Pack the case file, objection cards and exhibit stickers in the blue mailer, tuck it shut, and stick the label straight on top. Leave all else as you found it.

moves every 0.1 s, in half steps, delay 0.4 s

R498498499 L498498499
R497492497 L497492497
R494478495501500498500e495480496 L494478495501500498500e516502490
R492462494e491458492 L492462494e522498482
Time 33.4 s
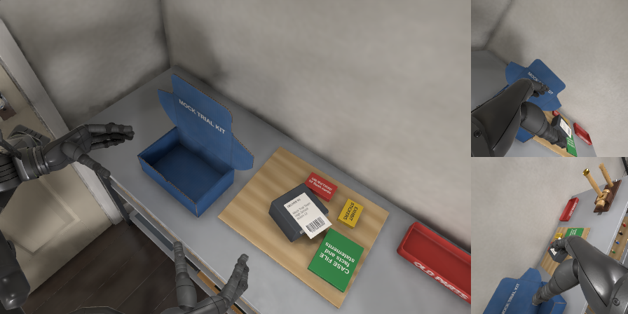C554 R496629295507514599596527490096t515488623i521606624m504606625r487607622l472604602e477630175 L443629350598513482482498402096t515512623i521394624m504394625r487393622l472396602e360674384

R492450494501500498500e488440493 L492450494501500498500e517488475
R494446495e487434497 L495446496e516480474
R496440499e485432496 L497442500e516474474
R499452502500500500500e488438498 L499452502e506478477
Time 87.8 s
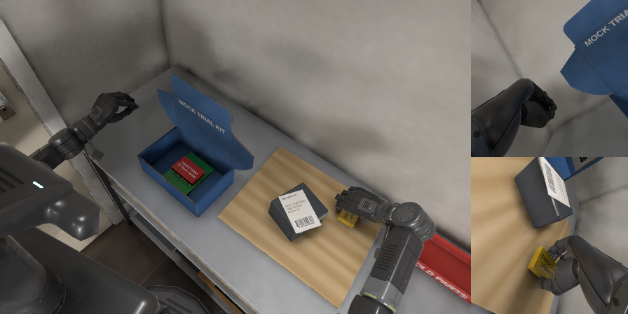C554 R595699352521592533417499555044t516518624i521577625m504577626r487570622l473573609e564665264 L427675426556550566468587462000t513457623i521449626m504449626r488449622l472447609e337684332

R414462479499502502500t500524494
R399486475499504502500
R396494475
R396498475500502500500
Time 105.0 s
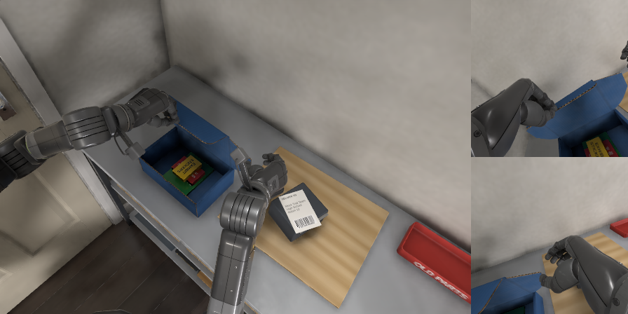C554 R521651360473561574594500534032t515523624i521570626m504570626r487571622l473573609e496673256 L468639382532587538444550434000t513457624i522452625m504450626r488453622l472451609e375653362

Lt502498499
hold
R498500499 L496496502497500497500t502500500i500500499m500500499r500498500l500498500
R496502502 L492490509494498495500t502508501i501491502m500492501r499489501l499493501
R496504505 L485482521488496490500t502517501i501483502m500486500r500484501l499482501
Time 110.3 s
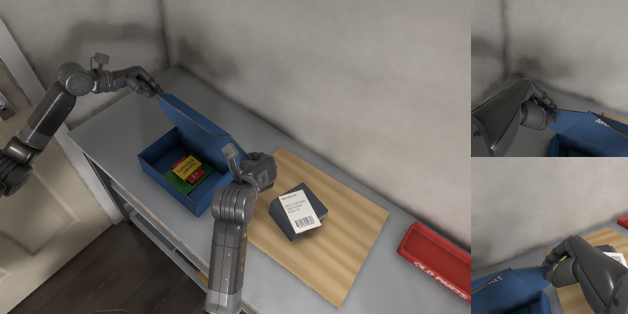C554 R517659368474562574594500533003t515536624i521551625m504556626r487551622l473552609e496671257 L448658426578561486483500401004t515466625i521449626m504444626r487448622l472447609e359669358

R494498492502506501500m501493497 L498498490498494499500l500501500
R487498487502514501500 L494498482500486497500m500505498
R478498482502522501500 L490498471500478497500r501503499
R470498480503528503500e489514501 L489498463499474494500
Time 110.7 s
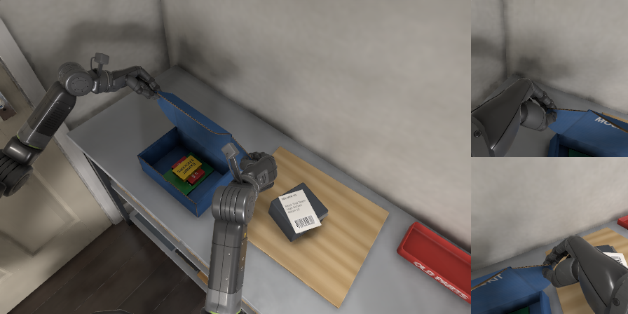C554 R517659368474562574594500533001t515537624i521551624m504556626r487550622l473551609e496671257 L448659426578562487483500401001t515464624i521451625m504446625r487451622l472450609e359669358

R458498482506528502500e494506501 L491498454499472494500
R453500485507528501500e493502505 L496498448498472493500
R447498493507524501500e489498514 L507496444499476492500
R442498502507520501500t503508498i499492497m500492497r500502501e480500525 L514496445500480490500t501490497i499509496
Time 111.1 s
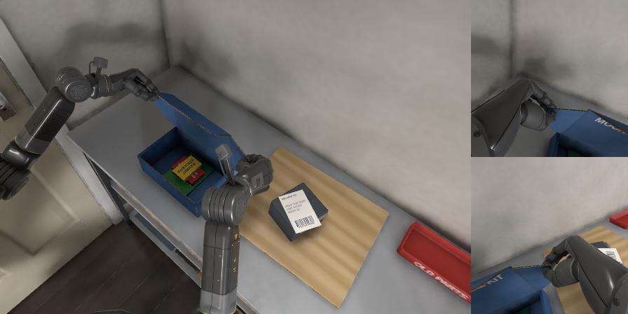C554 R513659365485561578598500519000t514538623i521551624m505556626r487548621l473551609e494675257 L446659422580560498498500400000t515463623i521451625m504445626r487451623l472451610e356674355

R446496510507514501500t502507498i499490496 L519494448501486493500i499511495e517522483
R447498514506508499500i499489496r499505503 L523496452501490493500i499512495r499498501e517518485
R453500513504504501500t501508497m500495498r499507504 L525498456i500510497m500501500r499496502
R458504510504500501500i499490496m500497498 L520504460501500496500t499489496m500501499r500499501
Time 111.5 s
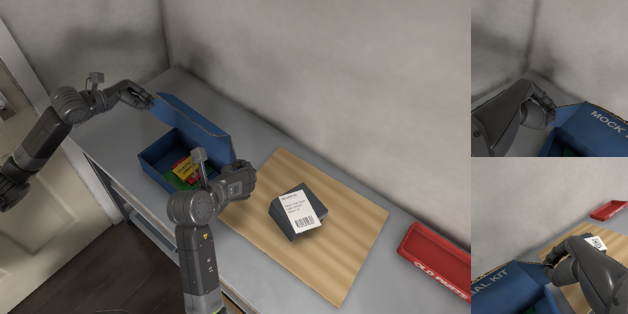C554 R506659363499557582600500502000t515540623i521553625m505555626r488545620l473551609e492675258 L445659413581557512514500401000t516462623i521448626m504447625r488454621l472451610e357681350

R466512498t500510496i499491496 L507510462501504496500
R470520483503496500500t499511496m500500499r499500500 L493518464
R472526477 L485524467
R473530476500494500500 L484530469500506500500
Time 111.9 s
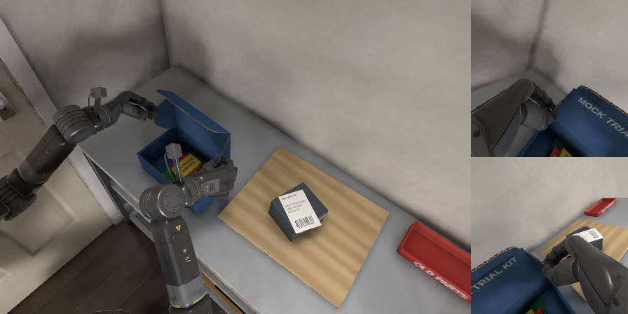C554 R496659365504554584600500495000t517538624i521555626m504552625r488545620l473551609e487677263 L449659405582554518522500402001t517464624i520446627m504449624r487453622l472451610e359685347

R476534475500494500500e500524472 L486534470
R476538478e501522470 L487536471498506499500
R481538482500494503500 L489538476
R483538483499494502500 L488538480
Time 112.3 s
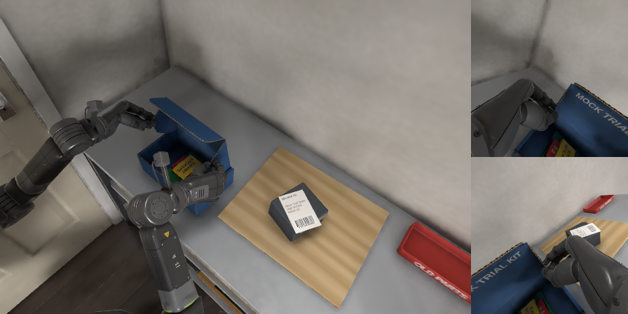C554 R490664361504552585600500496003t516537624i521557626m504553624r487548622l473551609e485682259 L446664399583552518521500402003t517466625i521445627m504450623r488453622l472451610e354690343

R486536486 L491534482499504502500
R489532488499496502500t500512496i499488496m500499501r501500500 L494530485500506500500
R494520492 L499520489
hold
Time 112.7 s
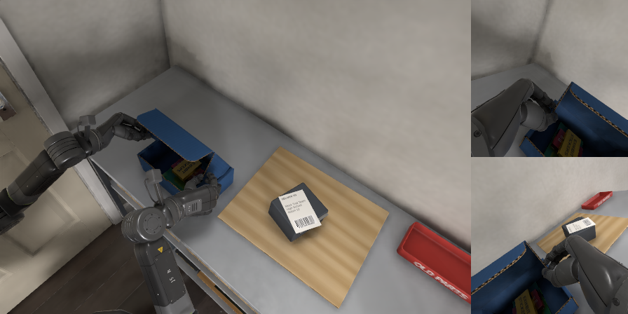C554 R487671357502552586600500497003t515537624i521557626m504553624r487548622l473551609e485686253 L442671394584551517519500402004t515467625i521445627m504450623r488453622l472451610e348694337

L504502495499502502500
hold
R498502499t499511496m500501500 Lt501489497i499510497
Rt499509497i499490496 Lt500496499i500503499
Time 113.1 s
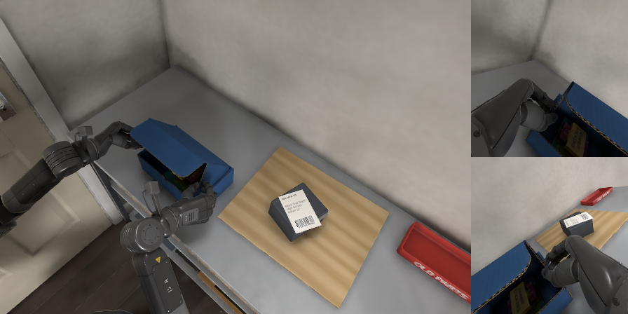C554 R485675355502552586600500498004t516536624i521556626m504553625r488548622l473551609e484689250 L441675393585551516518500402004t514467625i521445627m504450623r488453622l472451610e344696334

Rt499507498i499491497m500502501 Lt500501500i500499500m500499500r500499500
Rt499505498i500492497m500499499 Lt500501500i500498500m500498500r500498500l500498500
Ri500493498 Lt500501499i500496500m500497500r500497500l500497500
Rt499505499 Lt500501499i500493501m500497500r500497500l500496500
L503498497t501503500i500490501m500493501r500493500l500494500
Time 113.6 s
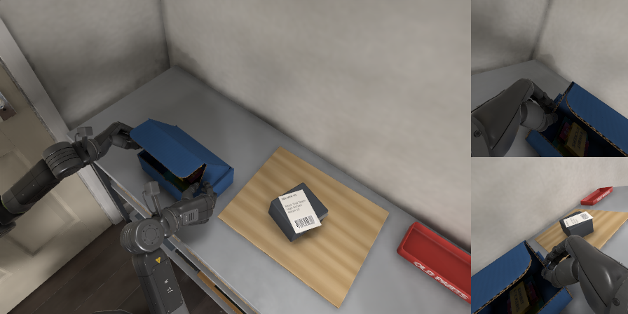C554 R485675355502552586600500498005t515535624i521556626m504554626r488548622l473551609e484689250 L441675393585551515518500402006t514469625i522446627m504450623r488453622l472451610e344696334

Rt499505499i499494498 Lt501509500i500482498m500487502r500480502l500483500
Lt501513500i500476495m500482502r500478500l500481500
Li499474493m500485501l500481500
Lt500505499m500489500r500492498l500488500
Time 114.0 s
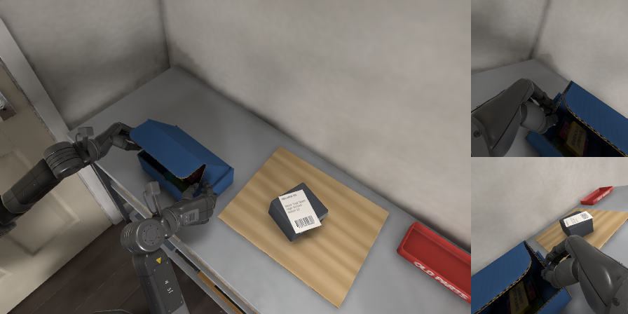C554 R485675355501552585600500498005t515534625i521556626m504552624r488548622l473551609e484689250 L441675392585551515517500401014t514472625i521442628m504444623r488447622l472446609e344695335

Lt500500499i500499501r500495499
Rt499504498 L497496497t500499500i501509503m500497500
L489494488i501510503
L478490477e476498498
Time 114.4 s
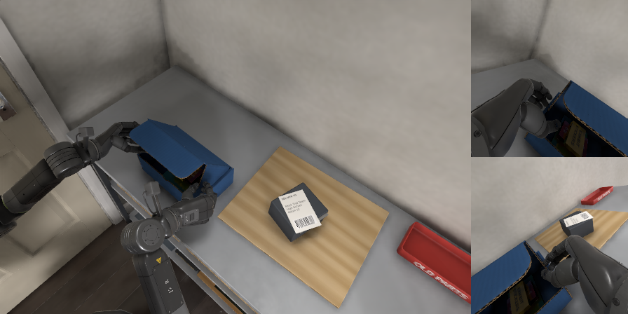C554 R485675355501552586600500499005t515534625i521556626m504552624r488548622l473551609e484689250 L442676392585551514517500401047t515483624i520415622m504427625r488428622l472425610e345695335

L460482480
L447474493500502503500i500501500
L447458511501506508500
L460442524503512515500
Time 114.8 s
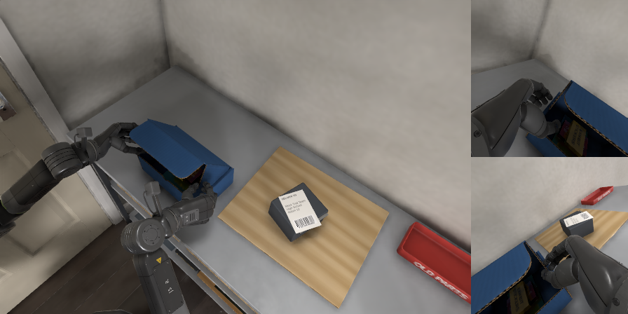C554 R485675355501552585600500499006t515533624i521555626m504552624r488548622l473551609e484689250 L439675390585551515517500401043t515482624i521424625m504425625r488425621l472423610e342695334

L485436524504518521500
L507436516504522527500
L518438510506524528500
L521438509506524528500
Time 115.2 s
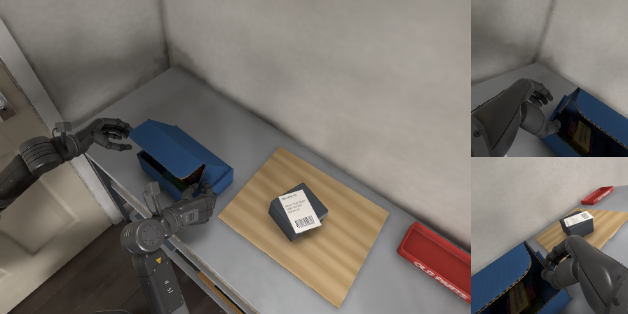C554 R485675355501552585600500499006t515533624i521555626m504552624r488548622l473551609e484689250 L429667392582556512513502401043t515482624i521424625m504425625r488425621l472423610e334689340

L523442506506522528500
L526446503506522528500
L531452497506522528500
L536460491504522527500
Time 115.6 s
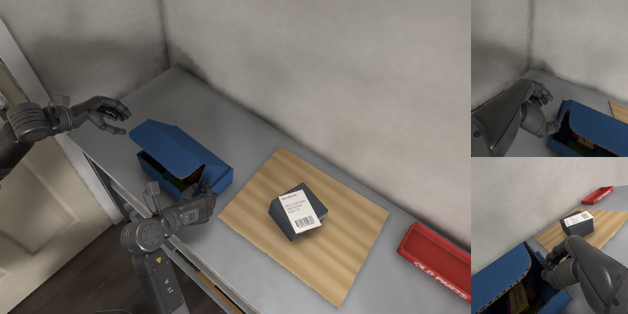C554 R485675355501552585600500499006t515533624i521555626m504552624r488548622l473551609e484689250 L432653395568573500493506400043t515482624i521424625m504425625r488425621l472423610e339675353

L544470481504524527500
L549478475506524528500
L556486466506522528500
L561494457506522528500
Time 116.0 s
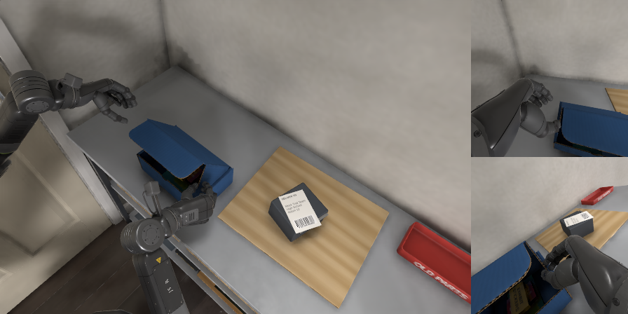C554 R485675355501552585600500499006t515533624i521555626m504552624r488548622l473551609e484689250 L438645394551585492475506403043t515482624i521424625m504425625r488425621l472423610e350662361

L563500454506522528500
L565504455506522528500
L566504453506522528500
L565504452506524528500
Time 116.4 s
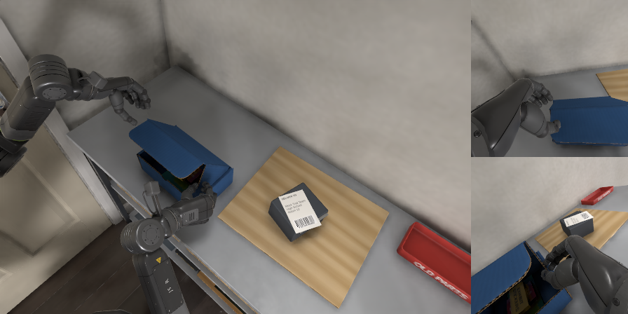C554 R485675355501552585600500499006t515533624i521555626m504552624r488548622l473551609e484689250 L449644387531594488458503409043t515482624i521424625m504425625r488425621l472423610e364653364

L565502452504524527500
L562506455504522527500
L555518465504518521500
L542530477504512514500
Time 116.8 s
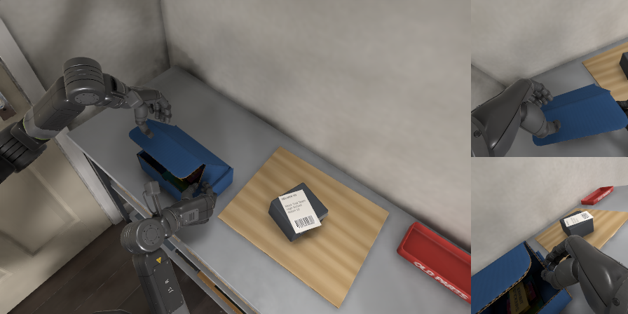C554 R485675355501552585600500499006t515533624i521555626m504552624r488548622l473551609e484689250 L461645379511599489445496417043t515482624i521424625m504425625r488425621l472423610e380645362

L525538492502506507500e515504491
L512538502
L504536508
L503532505
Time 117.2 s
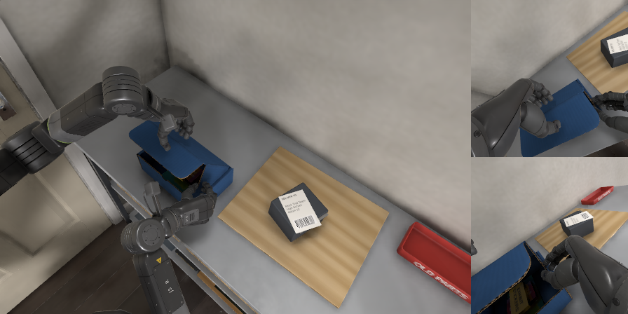C554 R485675355501552585600500499006t515533624i521554625m504552624r488548622l473551609e484689250 L473650371493599491435488425043t515482624i521424625m504425625r488425621l472423610e393641357

L502518501
L500506500t500498500
Lt500497500
hold
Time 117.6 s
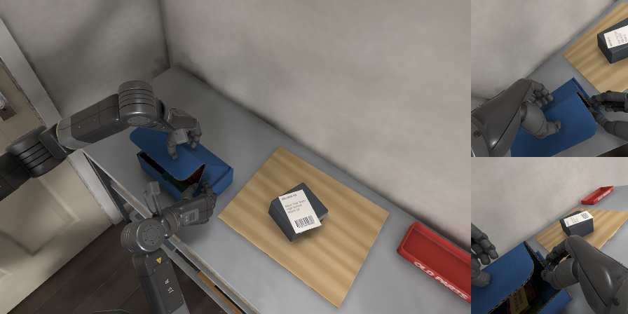C554 R485675355501552585600500499006t515533624i521554626m504552624r488548622l473551609e484689250 L474658373492599491435488425044t515484624i521424625m504425625r488425621l472423610e392644357

Lt500496500
hold
Lt500495499
R497498500
hold
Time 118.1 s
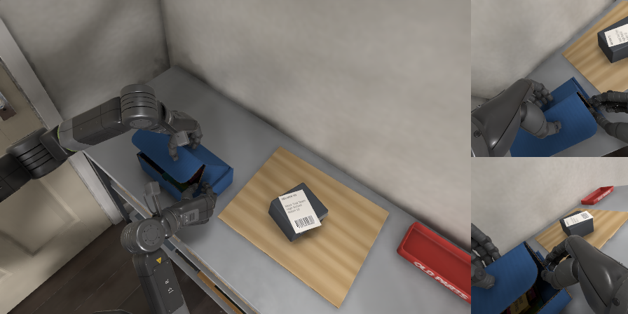C554 R485676355501552585600500499006t515533624i521554625m504552624r488548622l473551609e484689250 L474658373492599491435488425044t515484625i521424625m504425625r488425621l472423610e392644357

Lt500495500
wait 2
Rt500503499i500498499 Lt501495500
Rt501500500i500499500
Rt500499500i500501500m500501500r500501500l500501500
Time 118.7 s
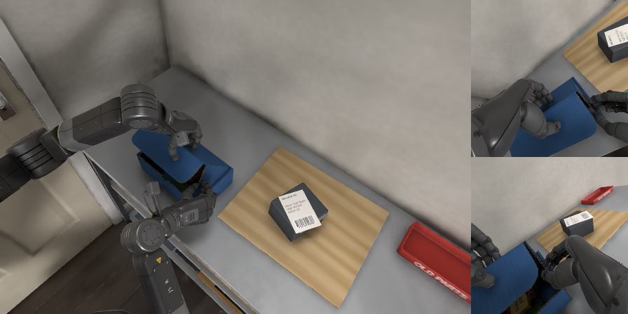C554 R485675355501552585600500499006t515533624i521555626m504552624r488548622l473551609e484689250 L474658373492599491435488425043t515483624i521424625m504425625r488425621l472423610e392644357

Rt500498500i500502500m500502500r500502500l500502500 Lt501495499
Rt499497500i500502500m500503500r500503500l500503500
Rt500497500i500503500m500504500r500504500l500504500
R500498500t500493500i500511500m500512501r500511500l500511500
Rt500488500i500517499m500517501r500521500l498519500
Rt500484500i500520499m500516500r500523500l498522500
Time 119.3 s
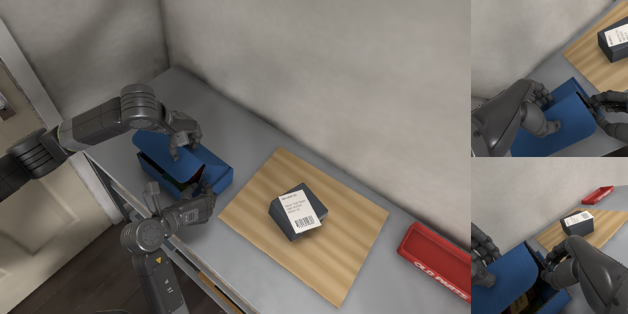C554 R485675356501552585600500499011t515530624i521558626m504555624r488551622l473553609e484689250 L474658373492599491435488425042t515481624i521424625m504425625r488425621l472423610e392644357

Rt500483500i500518500m500519500r500522500l499521501
Rt500482500i500516500m500518500r500521500l501520499 Lt500496500
Rt500482500i500516500m500520500r500520500l501517497
Rt500483500i500514500m500518500r500517499l501515495
